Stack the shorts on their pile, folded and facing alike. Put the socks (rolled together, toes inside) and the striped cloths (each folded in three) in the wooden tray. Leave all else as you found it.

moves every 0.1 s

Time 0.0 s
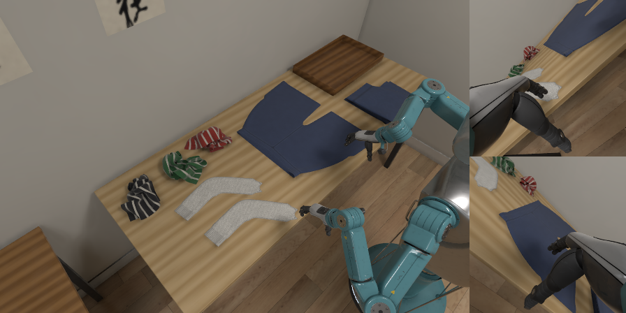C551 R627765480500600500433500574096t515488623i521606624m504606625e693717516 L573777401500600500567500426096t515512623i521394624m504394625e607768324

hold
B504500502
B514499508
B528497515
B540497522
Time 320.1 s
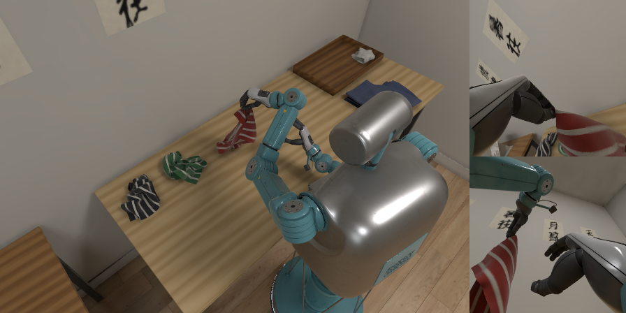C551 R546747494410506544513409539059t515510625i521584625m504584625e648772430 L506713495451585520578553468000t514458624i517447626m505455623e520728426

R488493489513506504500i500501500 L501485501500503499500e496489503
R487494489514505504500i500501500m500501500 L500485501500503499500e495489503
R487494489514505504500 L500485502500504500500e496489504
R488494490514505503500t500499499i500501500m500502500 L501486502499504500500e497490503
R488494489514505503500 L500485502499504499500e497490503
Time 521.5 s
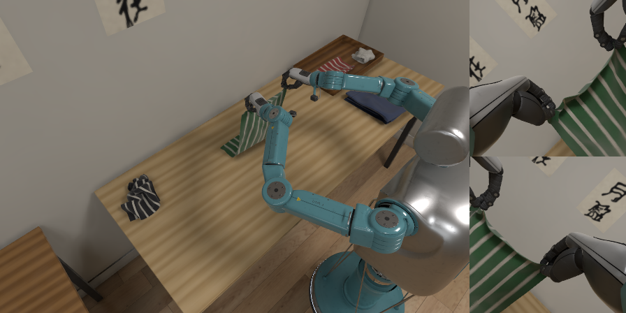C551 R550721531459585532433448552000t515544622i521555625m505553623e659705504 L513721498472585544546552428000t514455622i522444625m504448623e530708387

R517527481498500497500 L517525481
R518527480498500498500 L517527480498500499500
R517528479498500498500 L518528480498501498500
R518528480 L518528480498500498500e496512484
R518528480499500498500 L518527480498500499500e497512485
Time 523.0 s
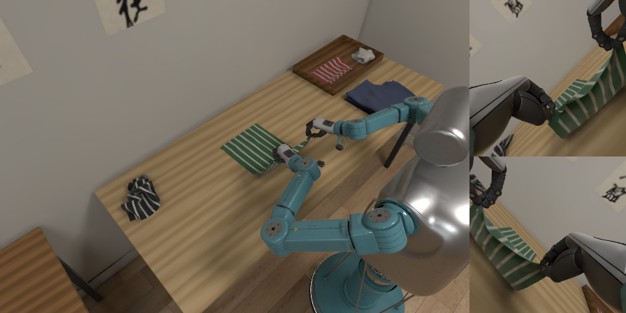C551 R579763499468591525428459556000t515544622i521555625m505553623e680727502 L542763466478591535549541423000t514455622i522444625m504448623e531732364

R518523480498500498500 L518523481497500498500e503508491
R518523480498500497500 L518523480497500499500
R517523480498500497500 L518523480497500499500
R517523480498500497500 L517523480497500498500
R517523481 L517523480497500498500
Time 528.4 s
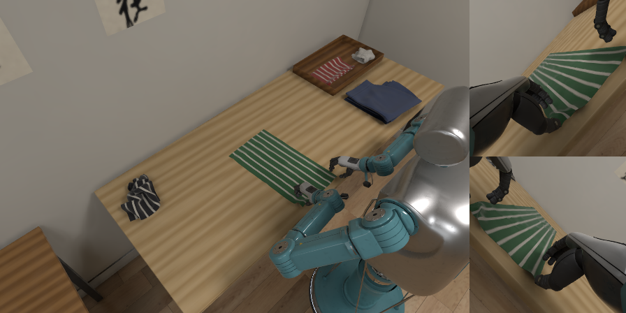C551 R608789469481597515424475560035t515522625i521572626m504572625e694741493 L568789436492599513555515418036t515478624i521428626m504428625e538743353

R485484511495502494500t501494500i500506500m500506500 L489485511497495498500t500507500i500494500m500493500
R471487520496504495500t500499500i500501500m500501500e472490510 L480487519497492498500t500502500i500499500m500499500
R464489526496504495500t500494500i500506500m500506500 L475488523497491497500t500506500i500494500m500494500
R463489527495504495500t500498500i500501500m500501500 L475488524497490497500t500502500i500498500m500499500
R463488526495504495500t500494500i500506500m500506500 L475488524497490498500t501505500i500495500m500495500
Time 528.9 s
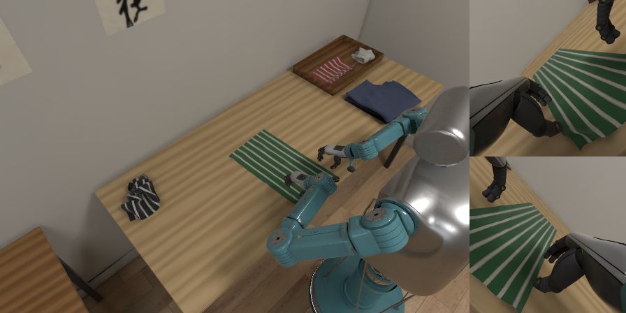C551 R595782479491599508426488566048t515516625i521578626m504578625e681736497 L558783445495600507566508425049t515485624i521421626m504421625e536740361

R466489524496504495500 L477489522497491498500e498491521
R479493515497502497500 L485493513
R492497506 L495496505500498500500
Lt500501500
hold
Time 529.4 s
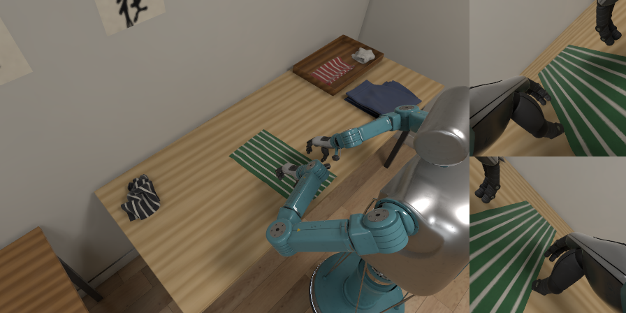C551 R585779485496600503428495569055t515512625i521582626m504582625e672733498 L552779451496600504572505431055t515488624i521418626m504418625e536738367

hold
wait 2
R501501500
hold
R501500500
hold
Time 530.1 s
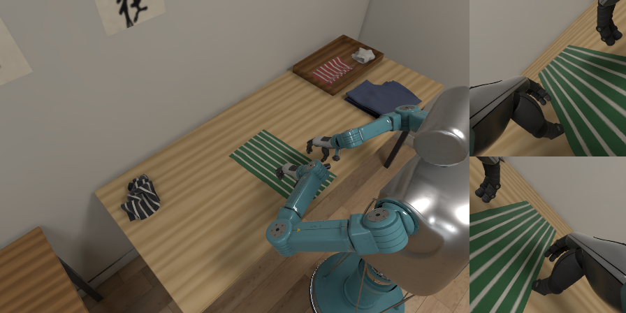C551 R586779485496600504428495569056t515512625i521582626m504582625e673734498 L552779451496600504572505431056t515489624i521418626m504418625e536738367

hold
hold
R496509504 L495509503
R492518509499500499500 L490518507499500499500
R491522511 L488522509
R491521511499500499500e494502498 L488521509499500499500
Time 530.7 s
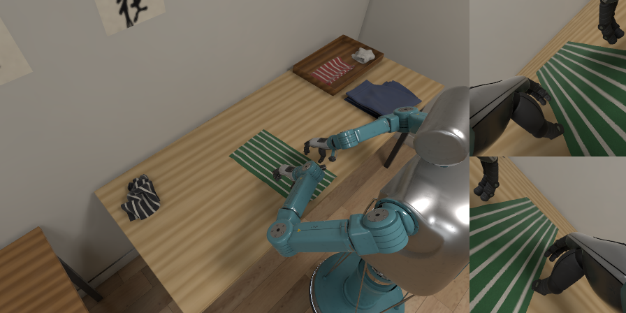C551 R583785488497600503428496569056t515512625i521582626m504582625e671735496 L548785453497600503572504431056t515489624i521418626m504418625e537739367

R491521510 L488521508499500499500
R492520510499500499500 L489520507
R495516506 L493516504500500499500
R498512502 L498512501
R500510500 L500510500
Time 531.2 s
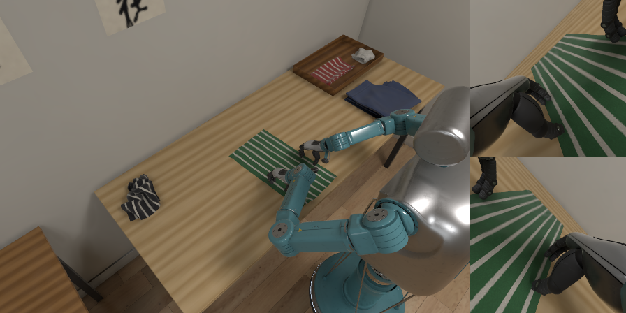C551 R580795492499600501428498569056t515512625i521582626m504582625e669737495 L544794456499600501572502431056t515489624i521418626m504418625e538741368

R500510500 L500509500
R500507500 L500507500
R500503500
R500501500 L500502500
R500502500 L500502500
hold
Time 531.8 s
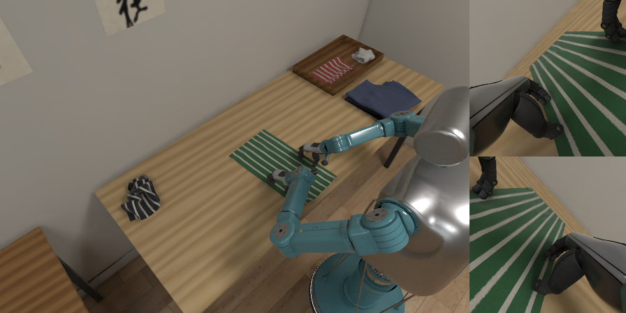C551 R580797492499600501428498569056t515512625i521582626m504582625e669738494 L544797456499600502572502431056t515489624i521418626m504418625e539742368

hold
R499502501t500503500i500499500m500499500 L499502501t500497500i500502500m500501500
R499502501501500501500t501509499i500495499m500497499 L499502502t501490499i500506499m500503499
R498502502t501516498i500491499m500495499 L498502502t501482498i500511499m500506499
R498502502t502522497i500488499m500493499 L497502502501500501500t502479497i500513498m500507499
R498502503t501519497i500489499m500493499 L497501502t501482497i500511498m500508499
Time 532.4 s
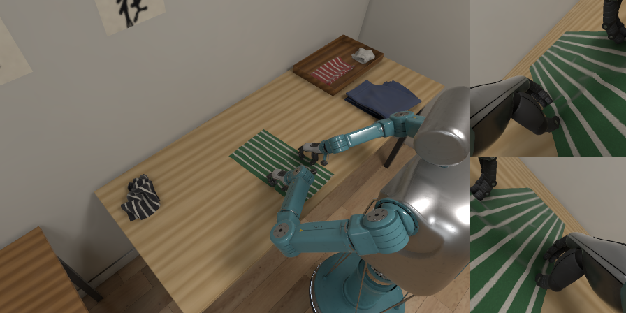C551 R579798492498600502428497569031t516528623i521572625m504576624e668738494 L543798457498600502572503431029t516471622i521430624m504424624e539742369

R498501503501500501500t501514497i500490498m500492499 L498501502t501487497i500510498m500508499e498497502
R498500502t500509498i500492498m500493499 L498500502500500501500t500493499m500507500
R498500502t500504500i500495500m500494500 L498500502t500498500i500504500m500505500
R498500502t500501501 L498500502t499501501m500504500
R498500502m500497501 L498500502501500500500i500501501m500503500
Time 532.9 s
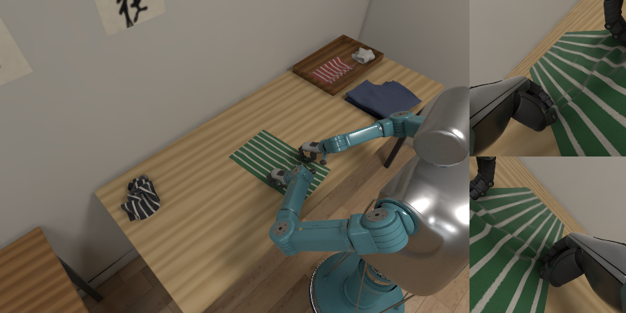C551 R578798493497600502428496569011t516538621i521562624m504567624e668738494 L542798458497600502572504431013t516463621i521438623m504433624e539741370

R498500502501500501500m500497500 L498500502t499501501
R498500502i500499500m500497500 L497500502501500501500t500500501m500502501
R498501502t499500501 Lt500496500i500503500m500503500
R497500502t500501500i500498500m500498500 L498500502t501494499i500505499m500504500
R498500502t500508498i500494499m500496500 L498500502t501491497i500507498m500505499
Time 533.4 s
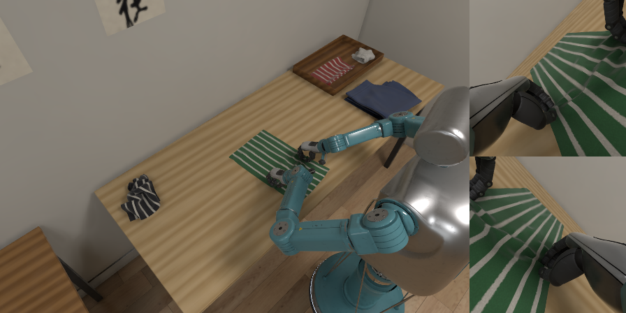C551 R577798494496600503428495569009t516538622i521561624m504564624e667739493 L541798459496600503572505431006t516460621i521442623m504438624e539741370

R498500502501500501500t501509497i499494498m500496499 L498500502t500493498
Rt500506498i500496499 Lt500497500i500502500
Rt500501500i500499500m500499500 Lt500501501i500501501m500500501
R500501500t500498501i500501501m500500501 Lt500503501i500500501
Rt500496502i500502501m500501501 Lt500503501m500500501
Rt499495502 Lt500503501
Li500499500
Rt499496501 Lt499503501
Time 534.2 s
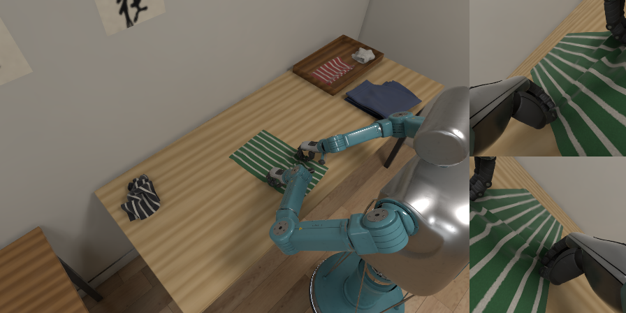C551 R576798495495600504428494569007t516539623i521560624m504562624e667739493 L541797459496600504572505431006t516462623i521442624m504440625e539741370

Ri500501500
Ri500501501m500500501 Lt499503501i500499501m500499500
Rt500496502i500501501 Lt500503501i500499501
Rt500496501
Lt500503501i500499500
Rt500497501
Lt500503501
Rt500497501 L499501501t500503501m500500501
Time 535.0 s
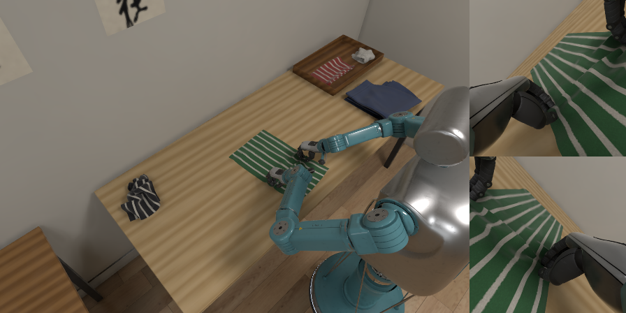C551 R576798495495600504428494569010t515537623i521561625m504562625e667739493 L541797459496600503572505431009t515464623i521440625m504439625e539741370

R499501501t500498501i500499500m500499500 Lm500499500
Rt500502500i500496499m500498499 Lt500498500i500502500m500501500
R499502501t501507498i500493498m500496499 Lt501492498i499506499m500502499
R499502501t501514495i499490496m500494498 L499502501t501486495i499510497m500505498
Rt502515494i499490496m500494498 Lt502484494i499511496m500506498
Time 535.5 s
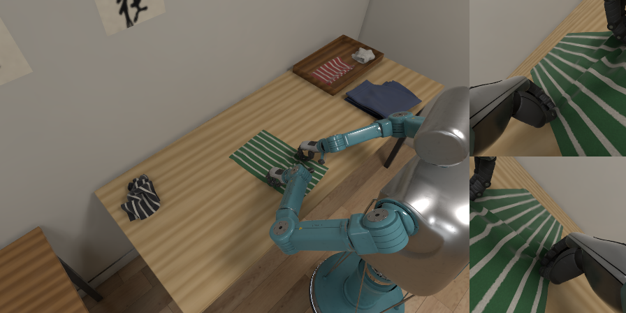C551 R576798495496600504428494569002t515540623i521556624m504558624e667739493 L540797459496600503572505431002t515459623i521444625m504442624e539741370

R499501501
hold
Lt502486495i500510496
Ri500491497 Lm500502499
hold
Li499511496m500503500
R500498501m501496499 L499497501501500501500t502486495
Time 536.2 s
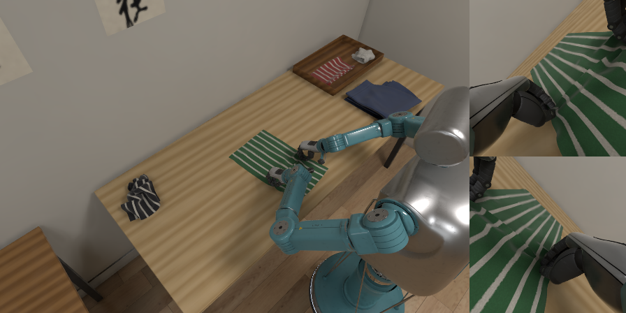C551 R576797495496600504428494569000t516542622i521556624m504557624e667738493 L540797460496600503572505431000t515458623i522443625m504445623e539741370

R500493501t502513496 L499492501
R499489502501500501500e501493505 L499489501501501501500i499512496m501503499
R499488502501499501500t501513495i500491497 L499488501501501501500t502486494
R499488501501499501500t501513495i499490497m500494498 L499488501501501501500
R499488501501499501500 L499488501501501501500m500504498
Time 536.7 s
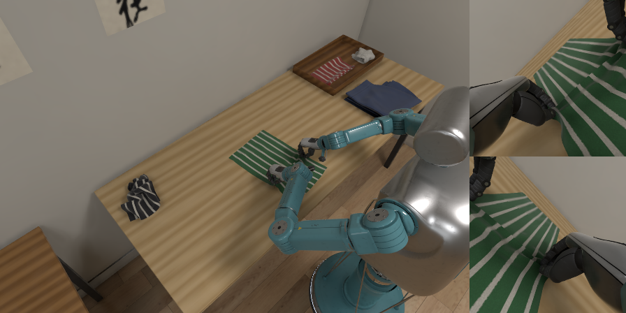C551 R576792496494600505427492568000t516543623i521555624m504557625e667736495 L540792460494600505571508430000t515457623i522444625m505445624e538740370

R499491501t501514494i499490496 L500492501i498512495
Ri500489496m500494497
hold
L500500500
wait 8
R500498500 L500498500
